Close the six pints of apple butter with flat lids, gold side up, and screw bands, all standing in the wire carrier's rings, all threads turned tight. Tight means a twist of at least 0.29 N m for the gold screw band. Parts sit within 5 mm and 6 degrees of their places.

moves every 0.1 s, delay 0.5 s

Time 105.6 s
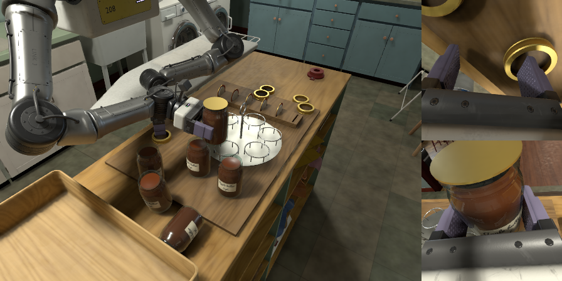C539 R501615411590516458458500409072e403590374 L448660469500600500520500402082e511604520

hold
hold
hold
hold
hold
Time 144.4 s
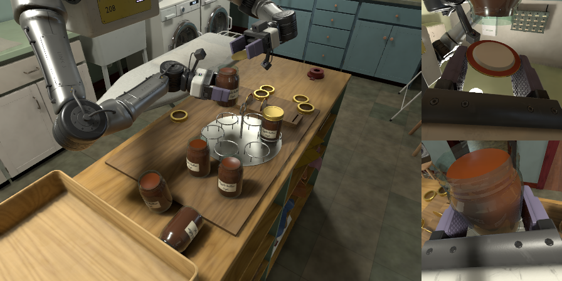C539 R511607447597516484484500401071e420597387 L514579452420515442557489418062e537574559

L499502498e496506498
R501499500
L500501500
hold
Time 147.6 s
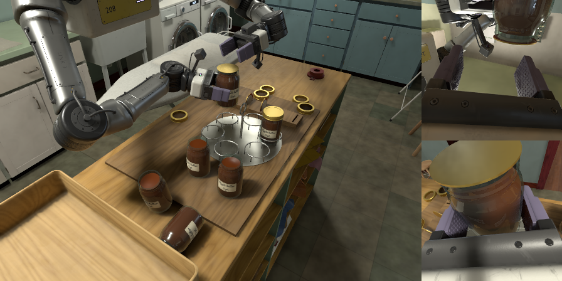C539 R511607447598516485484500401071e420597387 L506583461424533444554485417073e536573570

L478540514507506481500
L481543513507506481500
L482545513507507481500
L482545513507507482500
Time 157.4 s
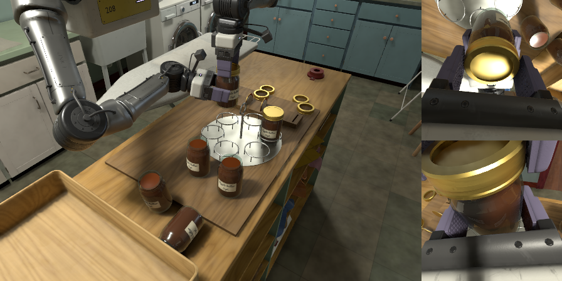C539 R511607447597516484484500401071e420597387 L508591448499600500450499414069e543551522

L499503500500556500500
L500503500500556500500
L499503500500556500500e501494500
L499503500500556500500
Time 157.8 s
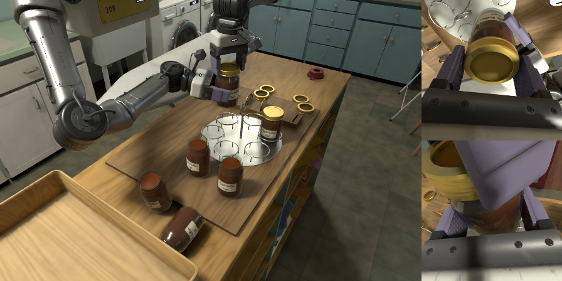C539 R511607447597516484484500401071e420597387 L508591448500600500403500475069e543548522

L499503500500556500500
L499503500500556500500
L499503500500556500500
L499503500500556500500
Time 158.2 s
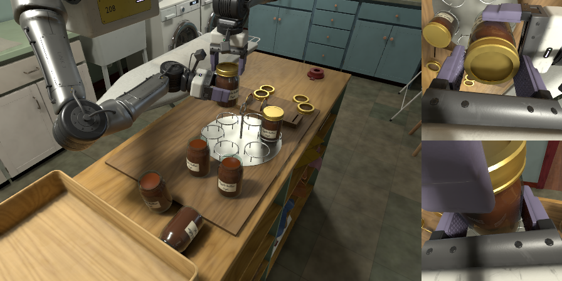C539 R511607447597516484484500401071e420597387 L508592448500600500409500542069e543547522

L499503500500556500500e500493498
L499503500500556500500
L500503500500556500500
L499503500500556500500
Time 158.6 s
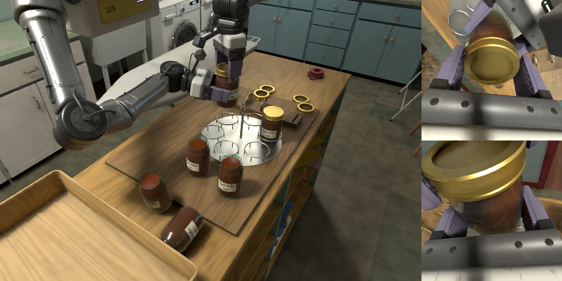C539 R511607447597516484484500401071e420597387 L508592448500600500476500597069e544544522

L499503501500556500500
L499503501500557500500
L500503500500557500500
L500503500500555500500
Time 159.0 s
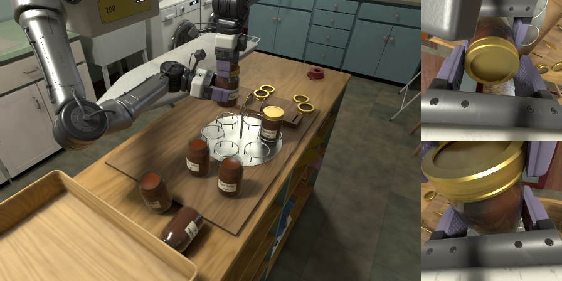C539 R511607447597516484484500401071e420597387 L508592448500600500552500586069e544542521

L500502500500547500500e500495499
L500502500501537500510
L500502500501522500508
L499503500
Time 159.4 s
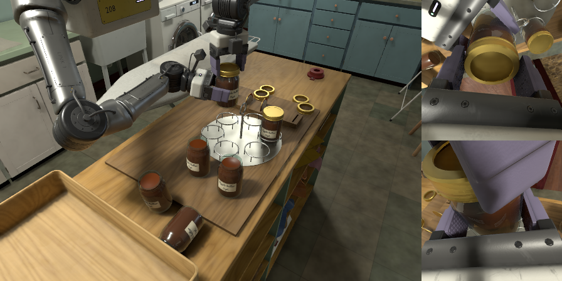C539 R511607447597516484484500401071e420597387 L508592448500600499597500523069e544541521

hold
L500500500500497500500
L500499500500484500500
L500499500500469500500
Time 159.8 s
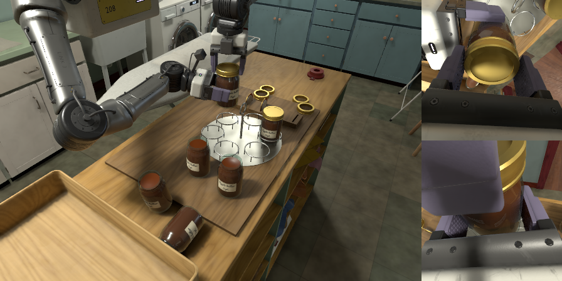C539 R511607447598516484484500401071e420597387 L508592448500600500596500471073e544540521

L500499500500456500500
L500499500500449500500
L500499500500447500500e500500500
L500499499500446500500
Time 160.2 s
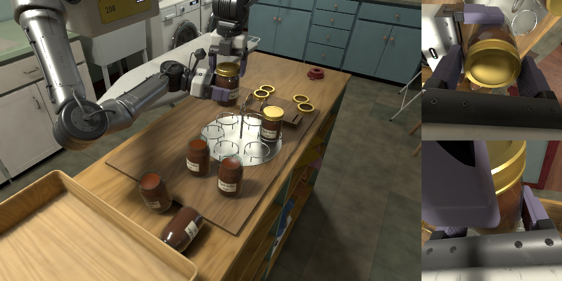C539 R511607447598516485484500401071e420597387 L508593448500600500596500473077e544540521

L501499499500446500500
L500499499500446500500
L500500500501446500500
L500500500501446500500
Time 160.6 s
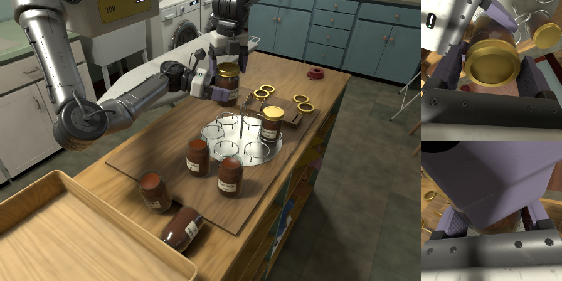C539 R511607447597516485484500401071e420597387 L508592448499600500590501545077e544541521

L500499500500446500500
L501499500500446500500e500502501
L501499500500446500500
L501499499500446500500
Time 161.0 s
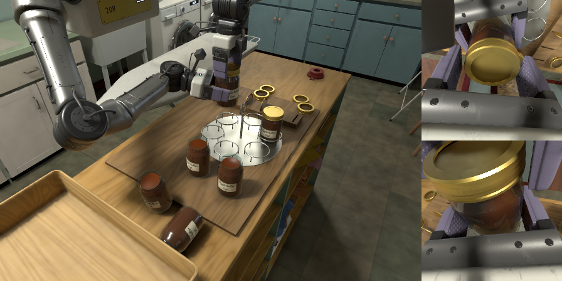C539 R511607447597516484484500401071e420597387 L508592448500600500533500595077e544543521

L500500499500446500500
L500500500500448500500e500501500
L500499500501455500500
L501499500501464500500
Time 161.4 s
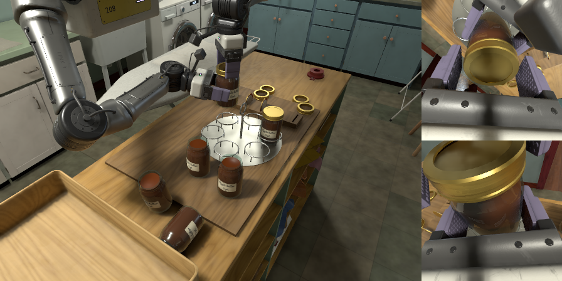C539 R511607447597516484484500401071e420597387 L508592448500600500457500590077e544544521

L500500499500479500500
L500500500
hold
L501499500500501500480
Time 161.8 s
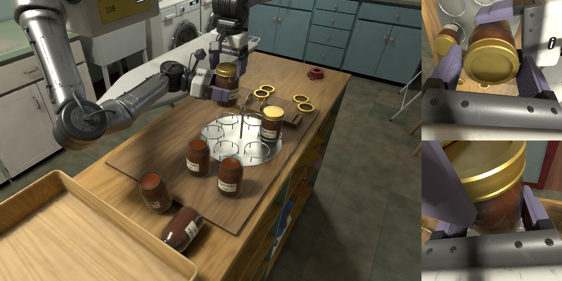C539 R511607447597516485484500401071e420597387 L508592448500600500411500546077e543546521

hold
L500500500
hold
hold
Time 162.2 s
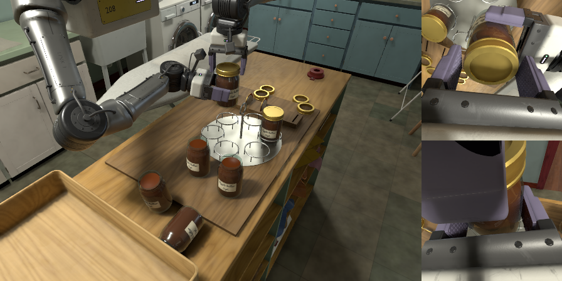C539 R511607447597516485484500401071e420597387 L508592448500600500402500522077e543546521

hold
L500500500500502500500
L500500500500516500500
L500500500500532500500
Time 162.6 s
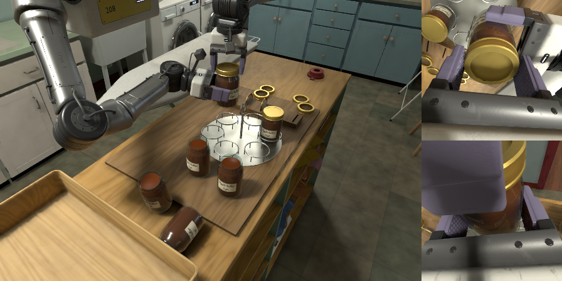C539 R511607447598516485484500401071e420597387 L508591448500600500403500522069e543546521

L500500500500544500500
L500500500500550500500
L500500500500553500500
L500500500500554500500
L500500500500555500500e501495501
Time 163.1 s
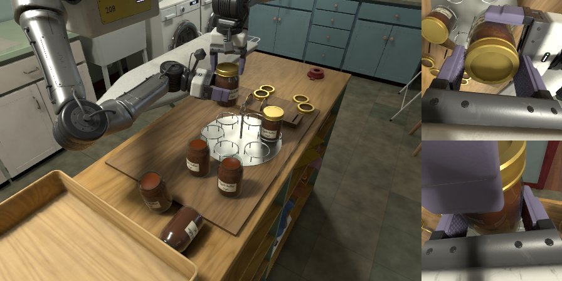C539 R511607447597516484484500401071e420597387 L508592448500600500405500530069e543546521

L500500500500555500500
L500500500500554501500
L500501500500554501500
L500500500500554500500e500495499
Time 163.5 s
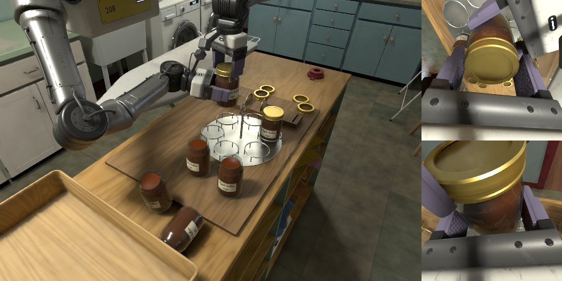C539 R511607447597516484484500401071e420597387 L508592448500600500454500589069e544545521

L500500500500554500500
L500500500500554500500
L500501500501554501500
L500500500501554500500e500494498
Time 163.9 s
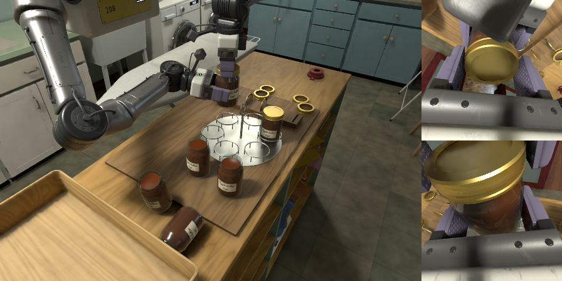C539 R511607447597517484484500401071e420597387 L508592448500600500529500596069e544543521

L500500500500553500500
L500500500500546500500
L500500500501535501510
L500500500501520500508
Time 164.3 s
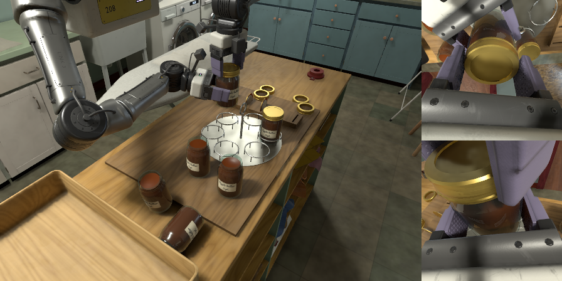C539 R511607447597516484484500401071e420597387 L508592448500600499588500548069e544541521

L500500500
hold
hold
hold
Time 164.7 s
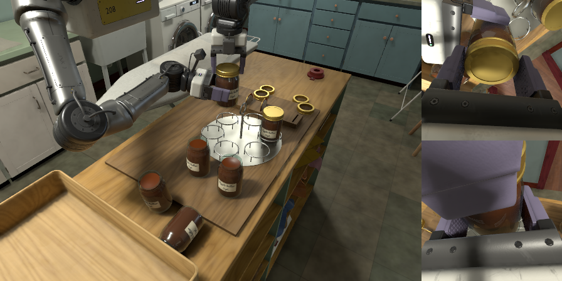C539 R511607447598516484484500401071e420598387 L508592448500600499598500481069e544540521

hold
hold
L500500499500483500500
L500500499500466500500
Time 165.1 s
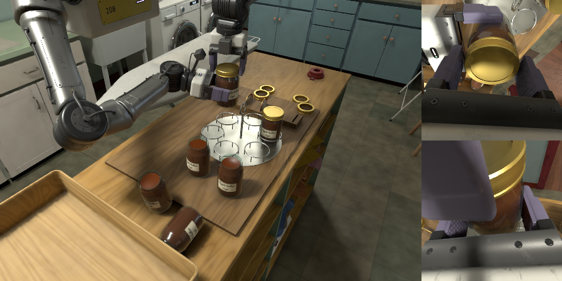C539 R511607447598516485484500401071e420598386 L508592448500600500595500470077e544540521

L500500500500453500500e500500500
L501500500500447500500
L501499500500443500500
L500500500500443500500
L500499500500443500500
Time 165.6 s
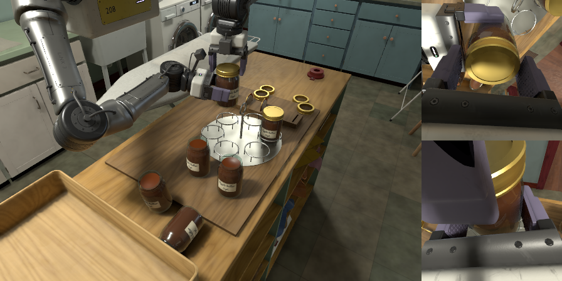C539 R511607447597516484484500401071e420598386 L508592448500600500599500485077e544541521

L500500500500444500500
L500500499500443500500e500501500
L500500499500443500500
L501499499500443500500
